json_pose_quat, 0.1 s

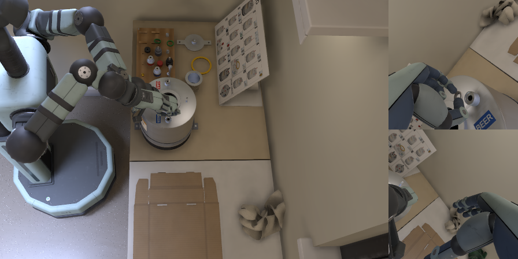R 453 -218 1227, 0 0 -100, 100 0 0, 81, tips 13 -10 103, 18 89 104, 3 90 105, -11 90 102. L 520 -145 1020, 7 1 -100, -99 12 -7, 4, tips 15 -26 90, 15 -49 92, 5 -36 57, -8 -34 50. Base. Camera 412 -730 2264, 14 38 -91, 99 -14 9
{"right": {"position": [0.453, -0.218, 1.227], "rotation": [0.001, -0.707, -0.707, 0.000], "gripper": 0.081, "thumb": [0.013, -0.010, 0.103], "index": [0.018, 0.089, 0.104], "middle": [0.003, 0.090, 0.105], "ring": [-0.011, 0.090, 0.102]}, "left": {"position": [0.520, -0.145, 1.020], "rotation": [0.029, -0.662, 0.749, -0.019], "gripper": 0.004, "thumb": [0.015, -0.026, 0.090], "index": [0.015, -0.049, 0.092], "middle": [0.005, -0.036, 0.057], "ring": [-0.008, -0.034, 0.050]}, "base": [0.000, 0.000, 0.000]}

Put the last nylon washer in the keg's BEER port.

{"right": {"position": [0.453, -0.217, 1.227], "rotation": [0.000, -0.707, -0.707, 0.001]}, "left": {"position": [0.521, -0.150, 1.012], "rotation": [0.028, -0.662, 0.749, -0.021], "gripper": 0.000, "thumb": [0.015, -0.029, 0.089], "index": [0.016, -0.046, 0.090], "middle": [0.005, -0.037, 0.056], "ring": [-0.008, -0.035, 0.050]}}
